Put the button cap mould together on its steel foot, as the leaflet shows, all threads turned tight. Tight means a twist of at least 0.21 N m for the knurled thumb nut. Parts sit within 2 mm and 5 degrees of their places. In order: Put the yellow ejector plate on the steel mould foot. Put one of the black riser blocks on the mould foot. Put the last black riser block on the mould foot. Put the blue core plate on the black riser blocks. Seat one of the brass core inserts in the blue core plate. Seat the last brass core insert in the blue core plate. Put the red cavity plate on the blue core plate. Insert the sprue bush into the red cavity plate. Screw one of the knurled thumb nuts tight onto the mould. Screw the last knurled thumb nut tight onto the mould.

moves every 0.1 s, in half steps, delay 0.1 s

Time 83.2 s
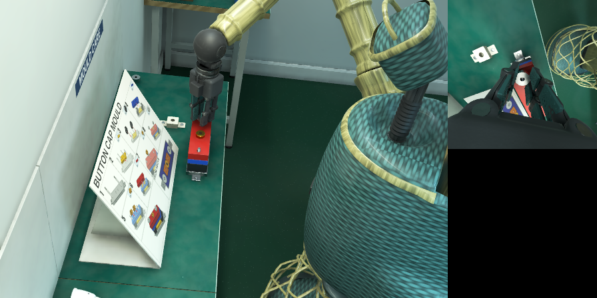C542 R509744558499600500567501426023e594649635

R500504497501616498500
R501504498500618500500e510442446
R501504498500620500500
R501504498501620498500e507440434
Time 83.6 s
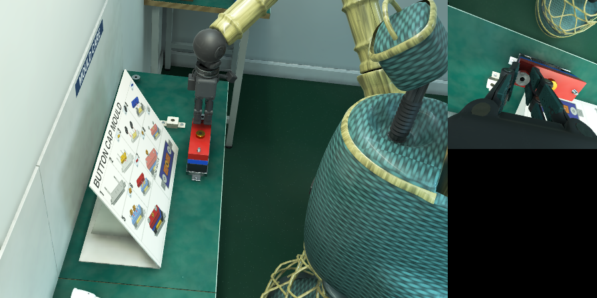C542 R509744558499600500488499401023e596637626

R501504498501622498500
R501504498501622498500e505438417
R501504498501622498500
R501504498501620498500e502440399
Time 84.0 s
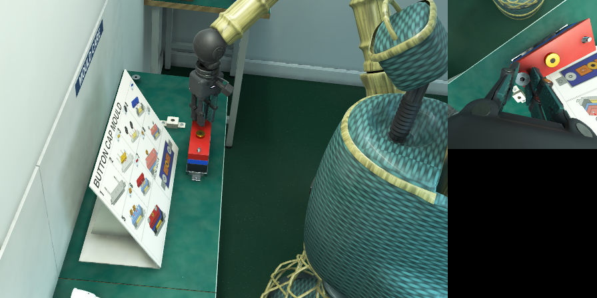C542 R509744558499600500415499447023e598624610

R501504498501620498500
R500504500501622498500e498448388
R500504500501622498500
R500504500501590498500e494468408
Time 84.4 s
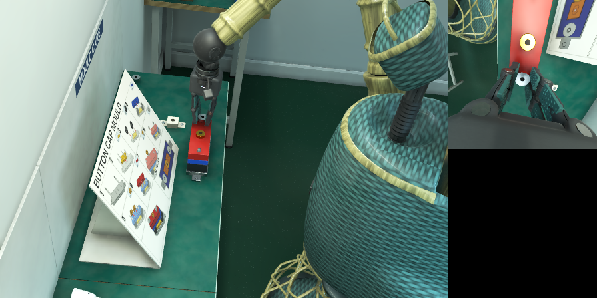C542 R509744558499600499405500533023e599612589

R500504500503542500500
hold
hold
R500500500500500500500
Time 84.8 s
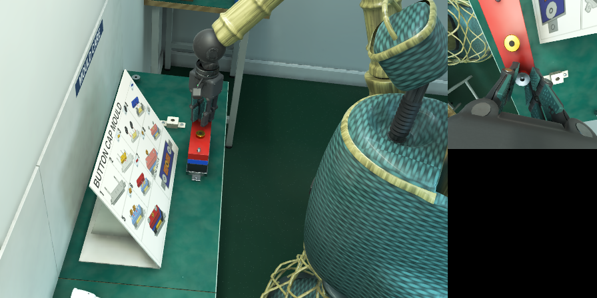C542 R509744558499600500419500559023e598608577

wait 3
R500502500500450500513
R500504500500400500500e499534597
R500504500500380500500e499548620
R500502500500378500500
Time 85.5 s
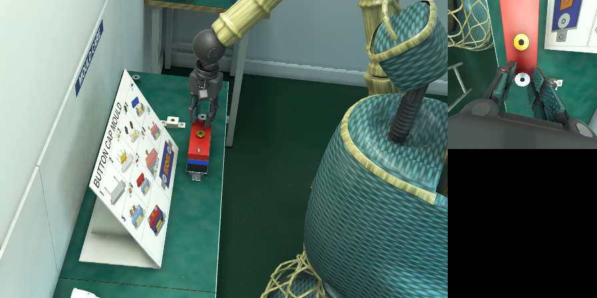C542 R509744558500600500407500538033e598611586

R500500497500378500500e496558607
R500500497500378500500
R499500502498380499500e493566595
R500500500498380499500
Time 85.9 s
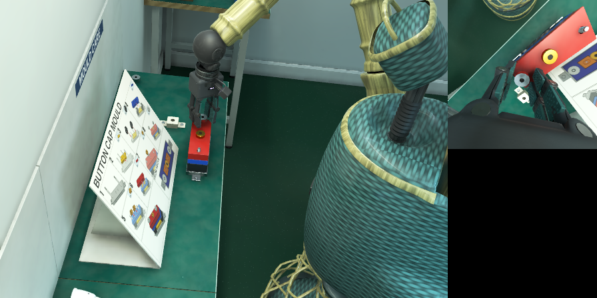C542 R509745558499600500419500441036e597623609

R500500500499382502500e490566577
R500500497499384502500e489564568
R501502498500386500500
R500502500500386500500e487560551
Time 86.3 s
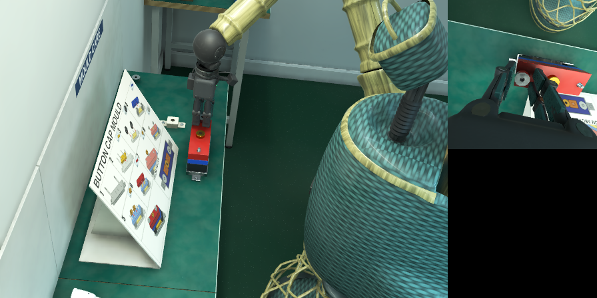C542 R509744558499600500484500401036e596637626

R500500497500386500500
R498500499500388500500e489556542
R500500497500390500500
R500500500500390500500e489550532
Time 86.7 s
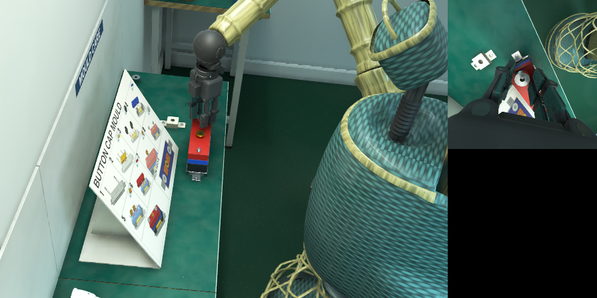C542 R509745558500600500571500429036e593649635

R500500500500390500500
R500502500500390500500e489548530
R500500497500390500500
R500500497498390499500e492546527
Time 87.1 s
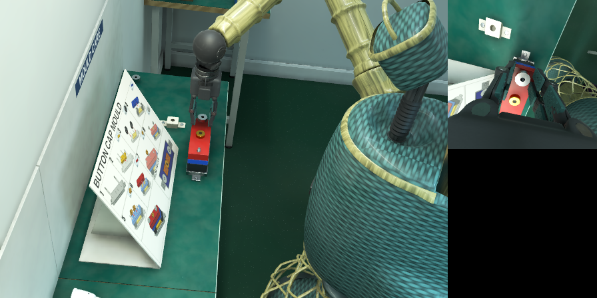C542 R509745558499600500600501503036e591659642

R500500500500390500500
R500502500500392500500e491540518
R501500498500396500500
R498500499500414500500e493532515
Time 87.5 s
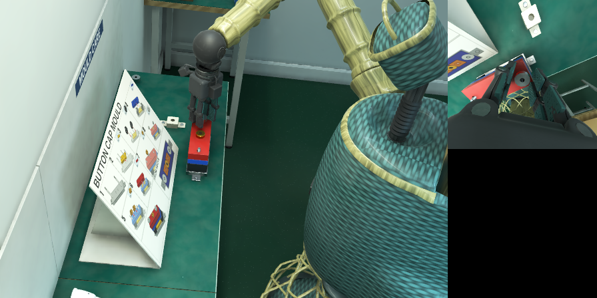C542 R509745558500600500573500568036e589668646

R498500499500440500483
R500500500500480500500
R500500500500518500500
R501498498500554500500e505484494
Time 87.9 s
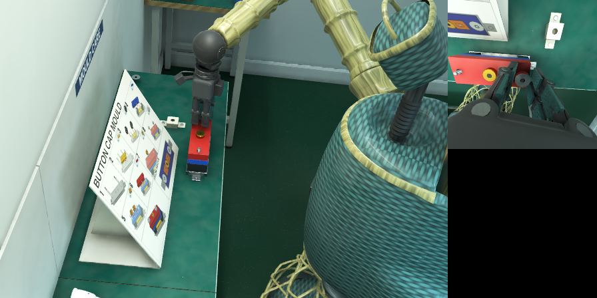C542 R509745558500600500527500596030e588672648

R501498498500584500500
R501498498500602500492e508466486
R500498497500608500500
R500498497500610500500e511460480
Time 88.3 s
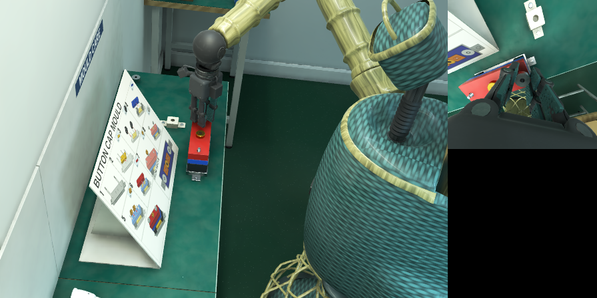C542 R509745558499600500574500567025e589667646

R500498497500610500500
R500498497500610500500e510458478
R500498497500610500500
R500498497500610500500e508454471
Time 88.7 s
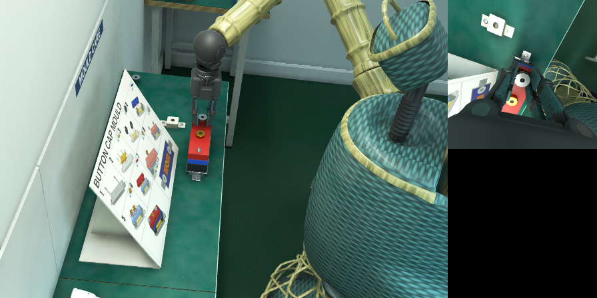C542 R509745558499600500600501492025e592658641

R500498497500612500500
R500498497500612500500e509452466
R500498497501612498500
R500498497500612500500e508446455
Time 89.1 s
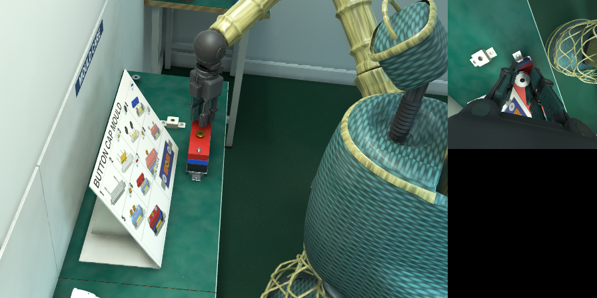C542 R509745558499600500562500421025e594648635

R500500497500614500500
R498500499500616500500e511442445
R498500499501616498500
R498500499501618498500e508438429
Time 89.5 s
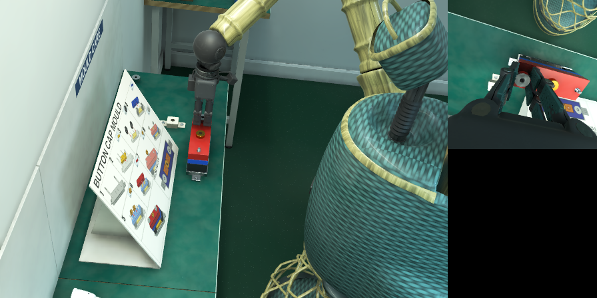C542 R509745558499600500482500402025e596635624

R498500499500620500500
R498500499500622500500e508436414
R498498499501622498500e504438406
R500498500501622498500e503442397
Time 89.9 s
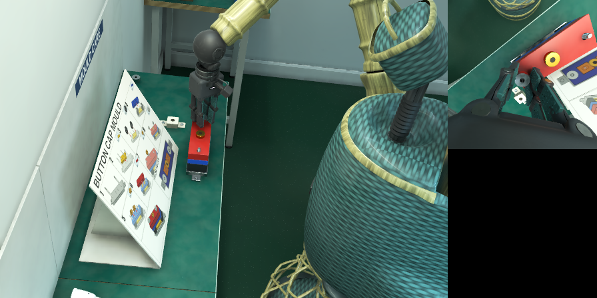C542 R509745558499600499412499452025e598622608

R500498500503620500500e502446389
R500498500503620500500
R500498500501598498500e498462401
R500498500501552498500
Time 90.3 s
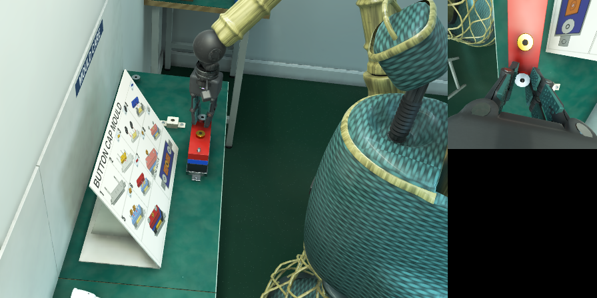C542 R509745558499600499408500539025e598611585

hold
hold
R500498500501450498511e501518550
R500498500501400498500
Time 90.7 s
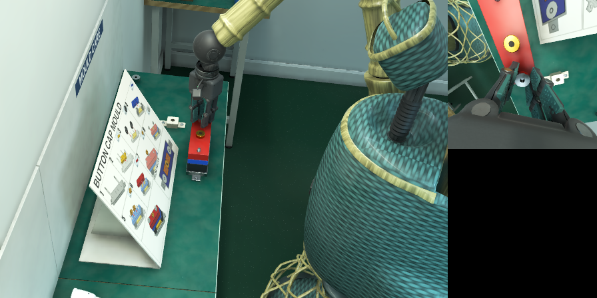C542 R509745558499600499419500559025e598608579

R502500501500378500500e500550615
R500502500499378502500
R498500499499378502500e495560609
R500500500500380500500e491564601
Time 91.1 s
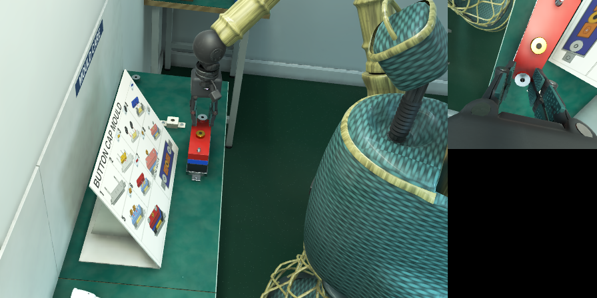C542 R509745558499600500402499482036e598617600

R500500500500380500500
R500502497500380500500e490568579
R500500497500382500500
R500500500500384500500e489564565
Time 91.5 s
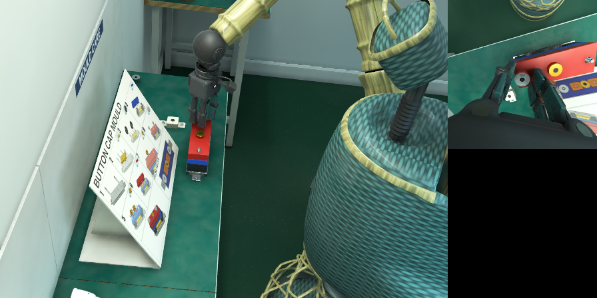C542 R509745558499600500453500412036e596631619

R500500500500384500500
R501502498500384500500e487560551
R501500498498386499500
R500500500498390499500e489556540
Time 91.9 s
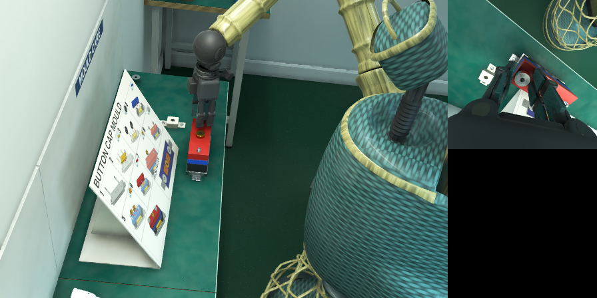C542 R509745558499600500536500407036e594644632

R498500499500390500500
R498500499500390500500e489550532
R500500497500390500500
R500502500500390500500e490546528
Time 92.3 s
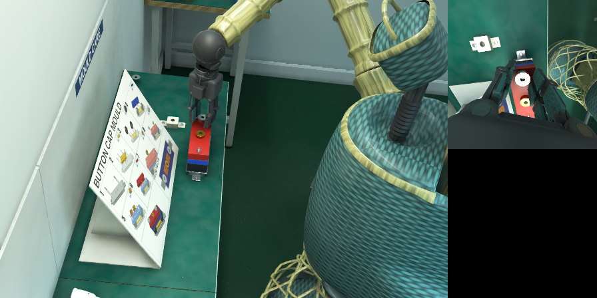C542 R509745558500600500593500463036e592655639

R500500500499390502500
R501500498500390500500e491544524
R501500498500390500500
R498502499500392500500e491540518
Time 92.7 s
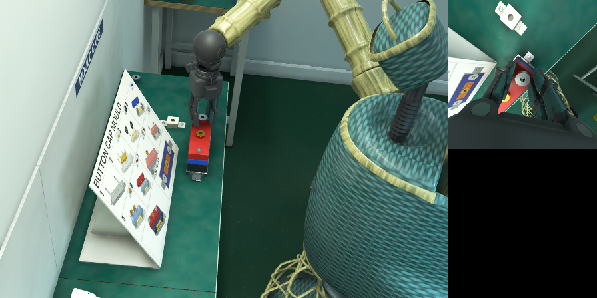C542 R509745558499600500594501533036e590664645

R498500499500396500500
R500500500500414500500e493532515
R501500498500440500483
R500500500500480500500
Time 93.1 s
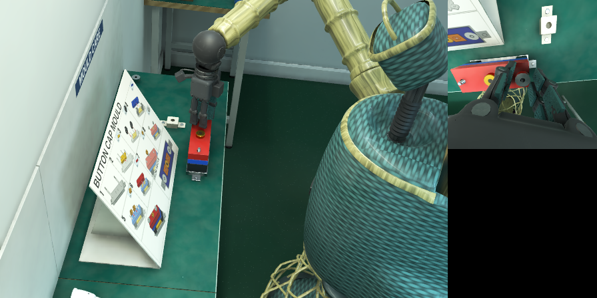C542 R509745558500600500538500593036e588672648

R500500500500518500500
R500498497500554500500e505484494
R500498497500586500500
R500500497500604500495e508466486
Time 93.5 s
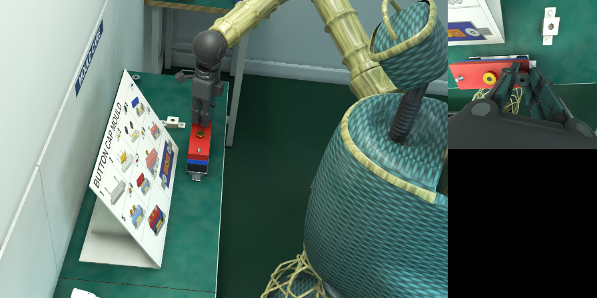C542 R509745558500600500544500590023e588671648

R500500497500608500500
R500500497500610500500e509460482
R500500497500610500500
R500500497500610500500e509458476
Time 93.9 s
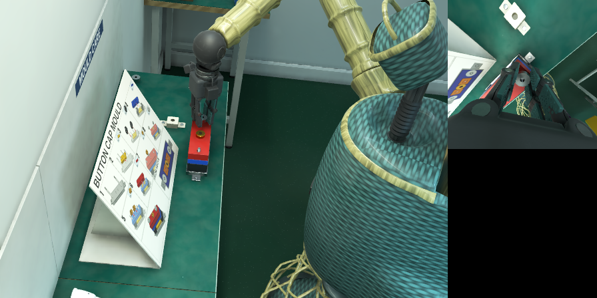C542 R509745558499600500595501532023e590663644

R500500497501612498500
R500500497501612498500e508454473
R500500497500610500500
R500500497500610500500e511452468
